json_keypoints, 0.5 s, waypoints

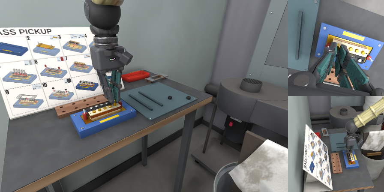R 795 -340 71, 0 -1 -100, 25 97 -1, 8. Camera 455 -71 274, 55 -71 -44, -79 -62 1
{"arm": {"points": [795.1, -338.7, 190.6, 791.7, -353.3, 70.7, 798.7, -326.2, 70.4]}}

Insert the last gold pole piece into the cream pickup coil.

{"arm": {"points": [795.5, -339.1, 188.4, 793.0, -349.7, 68.5, 798.1, -330.3, 68.3]}}
